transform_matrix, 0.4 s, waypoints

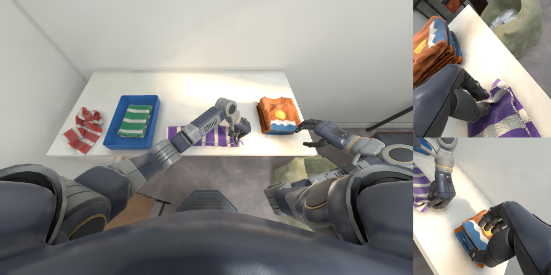R 359 -388 177, 32 19 -93, 81 46 37, 44, tips 15 17 125, 21 76 125, 4 76 126, -13 77 122, -28 79 109. L 448 -171 18, 0 10 -100, 1 100 10, 5, tips 13 -31 126, 21 -50 125, 4 -52 126, -12 -48 122, -28 -49 109. Base. Head 0 62. Camera 97 -2 666, 47 0 -88, 0 -100 0
right matrix: -0.498 0.805 0.322 0.359 0.867 0.461 0.186 -0.388 0.001 0.372 -0.928 0.177; gripper: 0.044; thumb: 0.015 0.017 0.125; index: 0.021 0.076 0.125; middle: 0.004 0.076 0.126; ring: -0.013 0.077 0.122; little: -0.028 0.079 0.109
left matrix: -1.000 0.015 0.004 0.448 0.015 0.995 0.097 -0.171 -0.002 0.097 -0.995 0.018; gripper: 0.005; thumb: 0.013 -0.031 0.126; index: 0.021 -0.050 0.125; middle: 0.004 -0.052 0.126; ring: -0.012 -0.048 0.122; little: -0.028 -0.049 0.109
base: 0.000 0.000 0.000
head: -0.001 1.081

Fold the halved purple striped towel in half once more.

right matrix: -0.498 0.806 0.322 0.359 0.867 0.461 0.186 -0.389 0.001 0.372 -0.928 0.177
left matrix: -1.000 0.015 0.003 0.449 0.015 0.996 0.093 -0.167 -0.001 0.093 -0.996 0.023; gripper: 0.000; thumb: 0.017 -0.057 0.118; index: 0.020 -0.040 0.121; middle: 0.005 -0.044 0.123; ring: -0.012 -0.047 0.121; little: -0.028 -0.050 0.109
